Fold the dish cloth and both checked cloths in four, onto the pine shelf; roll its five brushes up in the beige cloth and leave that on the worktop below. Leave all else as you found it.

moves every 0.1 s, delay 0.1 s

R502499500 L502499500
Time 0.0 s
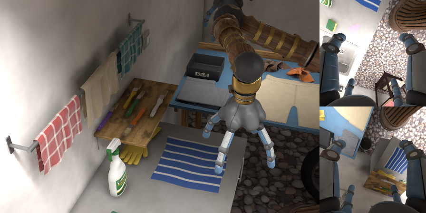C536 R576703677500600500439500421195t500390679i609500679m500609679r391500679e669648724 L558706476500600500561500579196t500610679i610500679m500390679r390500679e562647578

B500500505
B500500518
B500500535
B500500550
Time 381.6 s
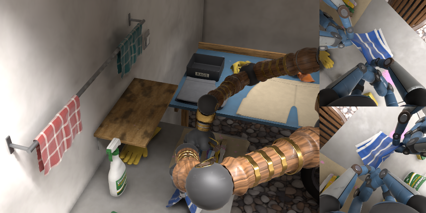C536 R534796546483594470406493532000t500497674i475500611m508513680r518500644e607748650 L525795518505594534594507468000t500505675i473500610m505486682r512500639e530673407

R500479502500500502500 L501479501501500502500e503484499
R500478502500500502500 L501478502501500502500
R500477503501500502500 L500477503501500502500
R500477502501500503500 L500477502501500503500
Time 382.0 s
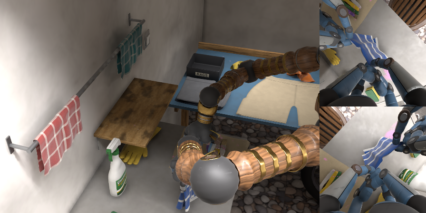C536 R534788546481594471406491532000t500497674i475500611m508513680r518500644e605744651 L525787518502593535594510468000t500505675i473500610m505486682r512500639e532665406

R500477502501500503500e492487504 L500476502
R500476502501500502500 L500476503500501502500
R499475503501499502500 L499476503501501503500e505482500
R499477504501500503500 L499476503501500503500e505483501
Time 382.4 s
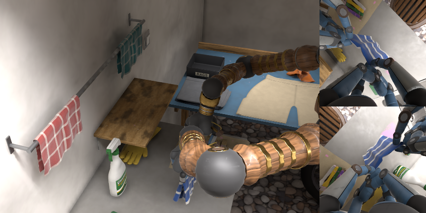C536 R533776547477593472406486532000t500497674i475500611m508512680r518500644e601739653 L524775519498593536593514468000t500505675i473500610m505486682r512500639e535658404

R499477504501500504500 L499476504501500503500
R499476505501500504500 L499476505502500504500e506497493
R498475507501500505500 L499476506502500505500e505508490
R497475507502500505500 L498475508502500506500
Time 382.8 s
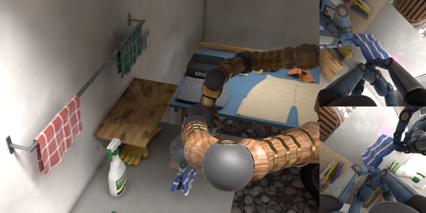C536 R532767549472592474407481532000t500497674i475500611m508512680r518500644e599734654 L522766521494592538593520468000t500505675i473500610m505486682r512500639e538652402

R496475509502500506500 L496475509502500506500m500506498
R496476511502500506500e498485508 L496475511502500505500
R496476512502500505500e499484508 L496476513502500505500e500501501
R495476513502500505500e500486508 L495476513502500506500e497511498
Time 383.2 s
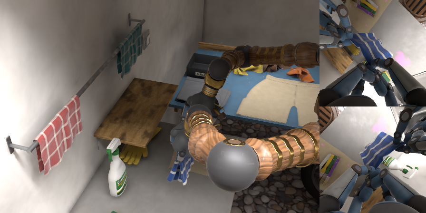C536 R530756553464590477409472531000t500497674i475500611m508512680r518500644e598728657 L520755524486590541591528469000t500505675i473500610m505486683r512500639e540650401

R494477513502500506500e502487508 L494477513502500506500e497506501
R494479513502500506500e503488509 L494479513502500506500
R494480513501500505500 L494479514502500506500
R494481514501500505500 L495481515502500505500
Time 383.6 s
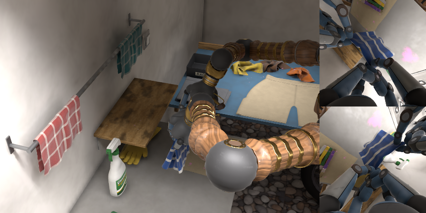C536 R526745559456587479412463530000t500497674i475500611m508512680r518500644e598721661 L516744531478587544588538470000t500505675i473500610m505486683r512500639e539650401

R493483514502500505500 L494483515502500505500
R493485513502500505500 L493486513502500505500
R493488512502500505500 L493487512502500505500
R492490512502500506500 L493489512502500506500
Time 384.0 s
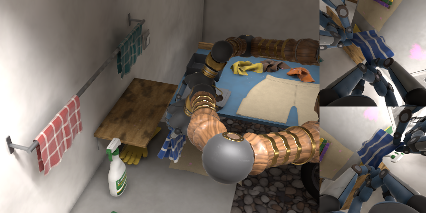C536 R522738565451585481415457529000t500497674i475500611m508512680r518500644e600718664 L513738537472585546585544471000t500505675i473500610m505486683r512500639e538648404

R492490512501500506500 L493491513502500506500e493499511
R492491513501500506500 L492491513502500506500
R492492513502500506500 L492492513502500506500
R491493512502500506500e506496505 L491493512502500505500
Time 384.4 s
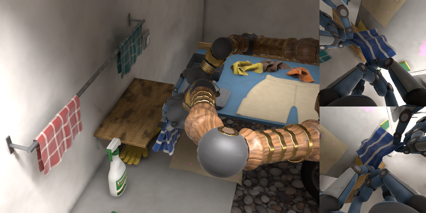C536 R517734571443580483419448527000t500497674i475500611m508512680r518500644e603717667 L508733543464580548580553472000t500505675i473500610m505486683r512500639e535648408

R490493512502501505500 L490493511502500505500
R491494512501500505500 L491494512502500505500
R491495511501500505500 L491495512502500505500
R491496511501500505500 L491496511501499505500e492505510
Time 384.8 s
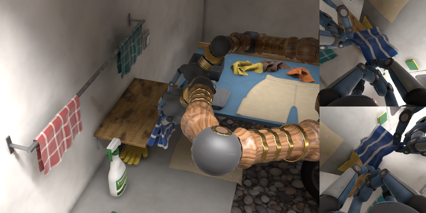C536 R512731576437576485423441526000t500497674i475500611m508512680r518500644e607716669 L503730549459576551576559473000t500505675i473500610m505486683r512500639e533650412

R492496511502500504500 L492496510501499504500e493503511
R493497510501500504500 L493496510501500504500e494504509
R493497508501500504500 L493497508502500504500e494508507
R493498508501500503500 L494498508502500503500e494507507
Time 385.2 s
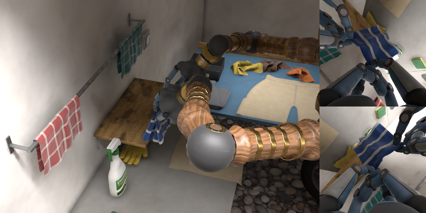C536 R509730581433573487426437525000t500497674i475500611m508512680r518500644e609716671 L499729553455573551573563475000t500505675i473500610m505486683r512500639e530651416

R494498507501500503500 L494498507501500503500
hold
hold
hold
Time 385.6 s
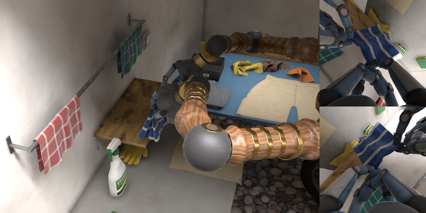C536 R506729584430571488429434524000t500497674i475500611m508512680r518500644e611717671 L496729556452570552571566476000t500505675i473500610m505486683r512500639e528653418

hold
R501499500 L501499500
hold
R501499499
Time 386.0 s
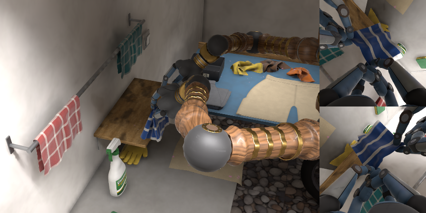C536 R506729584430571488429434524000t500497674i475500611m508512680r518500644e611717671 L497728556452570552571566476000t500505675i473500610m505486683r512500639e528653418

hold
hold
hold
hold
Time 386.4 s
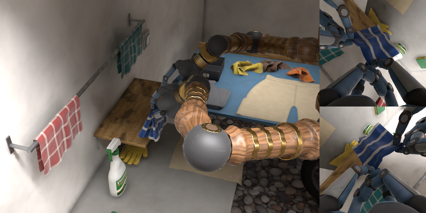C536 R506729583430571488429434524000t500497674i475500611m508512680r518500644e611717671 L497728556452570552571566476000t500505675i473500610m505486683r512500639e528653418

hold
hold
hold
hold
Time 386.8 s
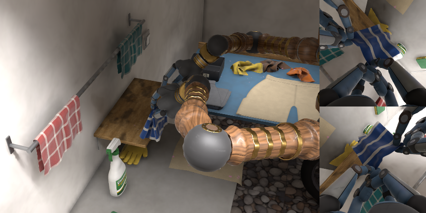C536 R506729583430571488429434524000t500497674i475500611m508512680r518500644e611717671 L497728556452570552571566476000t500505675i473500610m505486683r512500639e528653418

hold
hold
hold
hold
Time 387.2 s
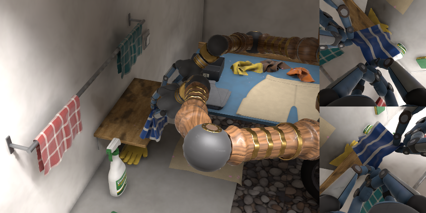C536 R506729583430571488429434524000t500497674i475500611m508512680r518500644e611717671 L497728556452570552571566476000t500505675i473500610m505486683r512500639e528653418

hold
hold
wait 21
R498498502500500501500 L498499501500500501500
R494497503 L495499502501500502500
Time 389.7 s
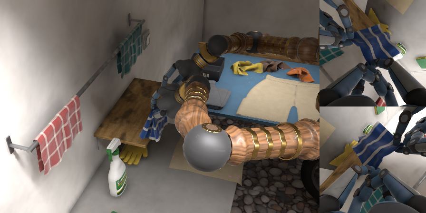C536 R505729583430570488429434524000t500497674i475500611m508512680r518500644e611717671 L496728556452570552571567476000t500505675i473500610m505486683r512500639e528653418

R492497504501500502500 L492499504501500502500
R492497504501500503500 L491499504501500503500
R491498505501500503500e500499501 L491499504501500503500
R490497506501500503500 L490499505501500503500
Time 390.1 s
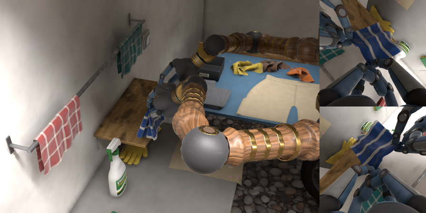C536 R501728586428568488431431523000t500497674i475500611m508512680r518500644e611717671 L492728558450568553568569477000t500505675i473500610m505486683r512500639e527655419

R489496507501500503500 L488498506501500503500e496503506
R488497507501500503500 L487499506501500503500
R487498507501500504500 L486499505501500504500
R486497506501500504500 L486499506501500504500
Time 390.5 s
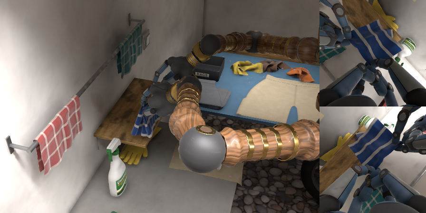C536 R495727589425566490434428522000t500497674i475500611m508512680r518500644e611716671 L486728561447565554565572477000t500505675i473500610m505486683r512500639e526657421

R486497507501500504500 L485499506502500504500
R485497508501500505500e499501499 L485499507502500504500e494510507
R484498508501500505500 L484499507501499504500e494509508
R484498508501500504500 L483499507501499505500e494510508
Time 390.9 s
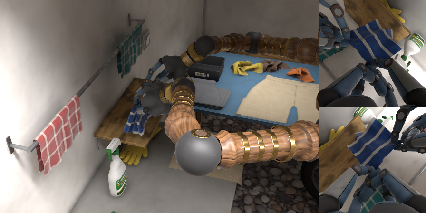C536 R488726592421561491439424520000t500497674i475500611m508512680r518500644e611717671 L478728564443561556561577479000t500505675i473500610m505486683r512500639e524661423

R483499508501500505500 L482500507502500505500e495511507
R482499508502501505500 L482499506502500504500
R483499507502500504500 L482499506502500504500
R482499506501500504500 L482499506501500504500
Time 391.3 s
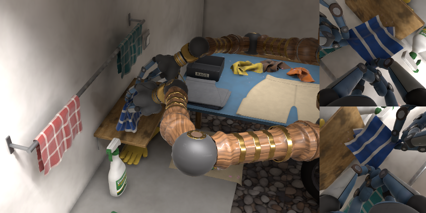C536 R480726596418557492443420519000t500497674i475500611m508512680r518500644e610718670 L471728567440556556557580481000t500505675i473500610m505486683r512500639e522665425

R481500507501500504500 L481500506501500504500
R481500507501500503500e493500496 L480500507501500503500e495507511
R480500508500500503500e492498496 L480500507501500502500e495505512
R480501508500500503500e492500495 L480500507501500503500e495507512
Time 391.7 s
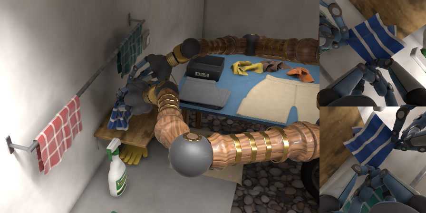C536 R471726599416553493447417518000t500497674i475500611m508512680r518500644e607719668 L461728570437553557553583482000t500505675i473500610m505486683r512500639e521668429

R481501508501500503500 L481502507501500503500
R482501507 L482502506501500502500
R484502505501500502500 L483502505501500502500
R486502505501500503500 L485503505501500502500
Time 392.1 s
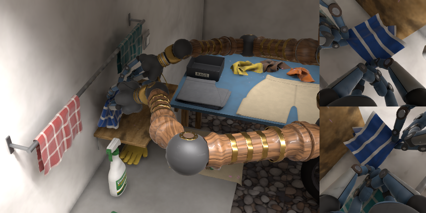C536 R461727603414550493449415517000t500497674i475500611m508512680r518500644e604719667 L451729574435550558550585483000t500505675i473500610m505486683r512500639e519671433

R488503505 L488503504501500502500e496509511
R491503503500501502500 L491503503501500502500e497506509
R493503502 L493504502e497509508
R495504502500500501500 L495504501500500501500e498508506
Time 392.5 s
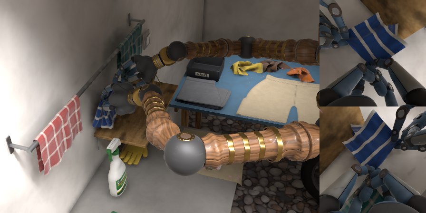C536 R455729605412548494452414516000t500497674i475500611m508512680r518500644e602720665 L445731576434547559548586484000t500505675i473500610m505486683r512500639e518674436

R496506501e497502498 L497506501e497509506
R498510501e498503497 L498509501e498511506
R499509501 L498509501e498509506
R499509500 L499509500e498511506
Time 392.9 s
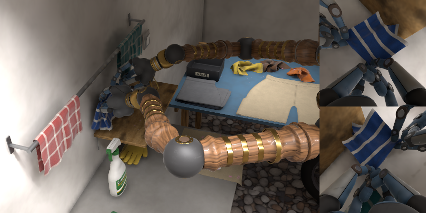C536 R453732606412547494452414516000t500497674i475500611m508512680r518500644e602721664 L443734577434547559547587483000t500505675i473500610m505486683r512500639e517678437

R500504500 Le499506503
L501500499
hold
hold
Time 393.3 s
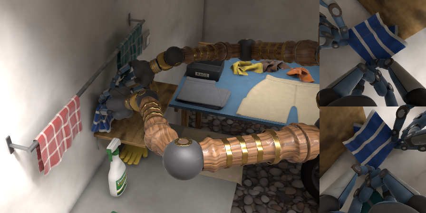C536 R452735606412547494452414516000t500497674i475500611m508512680r518500644e602723663 L442737577434547559547587484000t500505675i473500610m505486683r512500639e517680437

hold
hold
L501499499
hold
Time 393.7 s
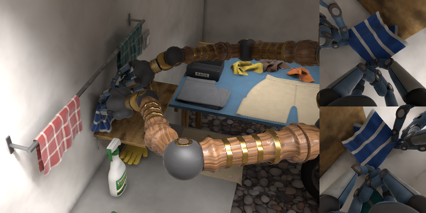C536 R452735606412547494452414516000t500497674i475500611m508512680r518500644e602723663 L442737577434547559547587484000t500505675i473500610m505486683r512500639e517680437

hold
L501499499
hold
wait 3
R504500499 L504500499
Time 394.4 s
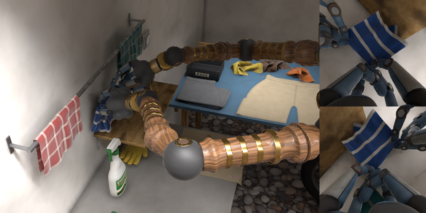C536 R452735606412547494452414516000t500497674i475500611m508512680r518500644e602723663 L442737577434547559547587484000t500505675i473500610m505486683r512500639e517680437

R506501498 L506501498
R508502498 L508501497
R508502497 L508502497
R509503497 L509503498
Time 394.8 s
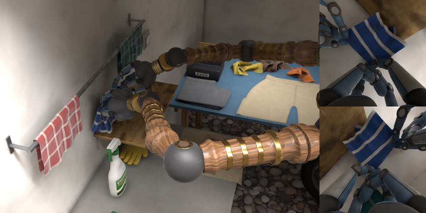C536 R455736606412547494452414516000t500497674i475500611m508512680r518500644e603724664 L444738576434547559547587484000t500505675i473500610m505486683r512500639e517681436

R509503497 L509503498e500500500
R509504497500500499500 L509503497500500499500e500501500
R510504497 L510504497e500505499
R511504496 L510505497e499506500
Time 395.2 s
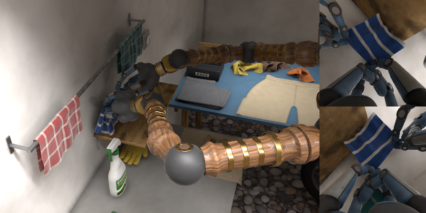C536 R458737604412548494452414516000t500497674i475500611m508512680r518500644e605726664 L448739575434548559548586483000t500505675i473500610m505486683r512500639e518682434

R511506496 L510505496e499504500
R511506496500500499500 L511506496499500499500e500504500
R511505497 L511506497e500503500
R511507497499500498500 L511507498500500498500
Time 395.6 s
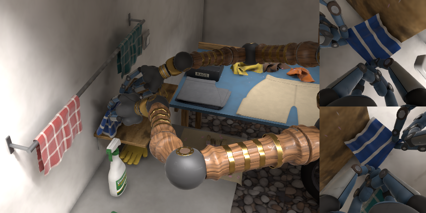C536 R462740603413549494451414516000t500497674i475500611m508512680r518500644e608729664 L451742574435548558548586483000t500505675i473500610m505486683r512500639e518684433

R511509497 L511507497500500498500
R511509497499500498500e504502500 L510507496499500498500
R512509496499500498500 L510509496499500498500
R512509496500500498500 L511509497499500498500
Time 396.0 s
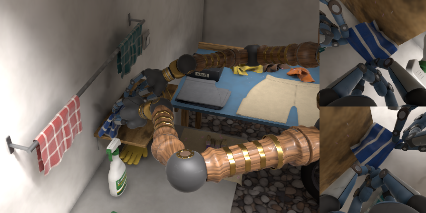C536 R466744602414551493449416518000t500497674i475500611m508512680r518500644e611731665 L456746572436551558551584482000t500505675i473500610m505486683r512500639e519685431

R511511496500500498500 L511510497499500498500
R511510497499500497500 L510510497499500498500
R512511497 L511510496499500498500
R511510496499500498500 L511510496499500498500
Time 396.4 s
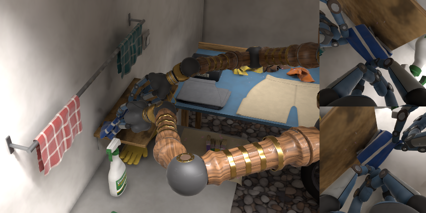C536 R471749600416554493446418519000t500497674i475500611m508512680r518500644e613734665 L460750571438553557553583481000t500505675i473500610m505486683r512500639e519687430

R511510496499500498500e502502501 L511510496500500498500e500503501
R511510496500500497500e501500501 L511509497500500497500e498501502
R511510496500500497500e502502500 L510508497499500497500
R511509496499500497500 L510509497499500497500
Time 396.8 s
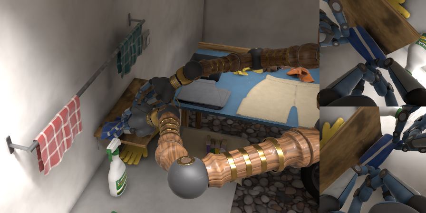C536 R476754599418556492443420519000t500497674i475500611m508512680r518500644e616736665 L464755570439556557556580481000t500505675i473500610m505486683r512500639e519689429

R511510497499500497500 L511509497499500497500
R511510497499500497500 L510509497499500497500
R511509496499500497500 L510509496499500497500
R510509496499500497500 L509508496499500498500
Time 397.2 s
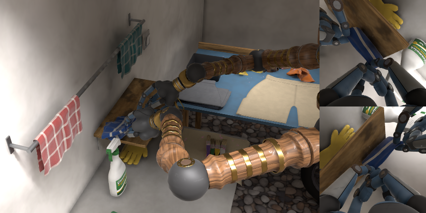C536 R481759597420560491440423521000t500497674i475500611m508512680r518500644e618738665 L469760568442560556560577480000t500505675i473500610m505486683r512500639e520690429

R510508497499500497500 L509507497499500498500
R509508497499500497500 L509507497499500497500e499499503
R509507497 L509506497499500497500e499498503
R509507497499500498500 L509506497499500498500e499499503
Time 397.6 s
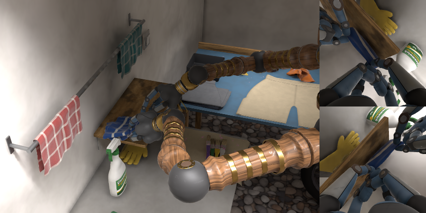C536 R485764596423563490437426522000t500497674i475500611m508512680r518500644e620740665 L473764567445563555563575479000t500505675i473500610m505486683r512500639e520691428

R509506497 L508506497499500499500
R508506497500499498500 L507505497499500498500
R508505497500500498500 L507505497
R507505498e501499500 L507504498500500499500
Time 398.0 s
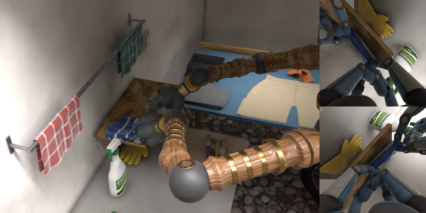C536 R488766595424565490435427522000t500497674i475500611m508512680r518500644e622741665 L475767566446565554565573478000t500505675i473500610m505486683r512500639e520691428

R507504498500500499500e501498501 L507504498500500499500
R506503499500500498500 L506503498499500499500
R505504498 L506503498499500499500
L504501499500500499500
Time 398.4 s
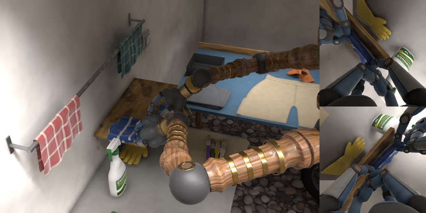C536 R490769594426566490433429523000t500497674i475500611m508512680r518500644e623741665 L478769565447566553566571477000t500505675i473500610m505486683r512500639e520692427

R502500499
hold
hold
R500494500499499500500 L501495500
R499490500 L501491500
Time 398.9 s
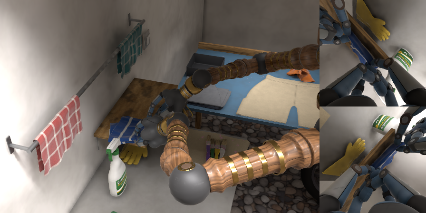C536 R491769594426567490433429523000t500497674i475500611m508512680r518500644e623742665 L479769565448566554567571477000t500505675i473500610m505486683r512500639e520692427

R499489500500500499500 L501488500500500499500
R499488499 L501488499e498485504
R499487499499500499500 L502488499499500499500e498484503
R499487499 L502487500499500498500e498486503
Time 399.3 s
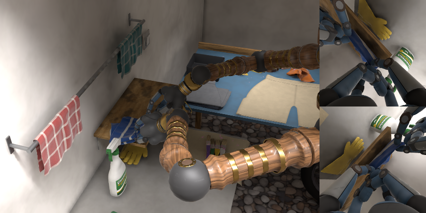C536 R490765594427567489432430523000t500497674i475500611m508512680r518500644e621739666 L478765565448567554567570477000t500505675i473500610m505486683r512500639e520688427

R499485500500500499500e495497501 L502486500e499486502
R500485499500500498500e491487503 L502485500500501499500e499485502
R500485499e490483504 L502483500500501499500
R500485500499500499500e492488503 L502484499499500498500
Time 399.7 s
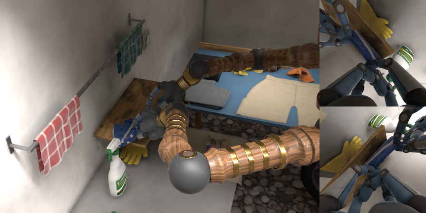C536 R489759594428569488431432523000t500497674i475500611m508512680r518500644e618735667 L479759565450568553569569477000t500505675i473500610m505486683r512500639e520681427

R501484499498499498500 L503483499499499498500
R502483500498499498500 L503482500498499498500
R503482500498499498500 L504481499497499497500
R504481499497498497500 L505479499497499497500e501473507
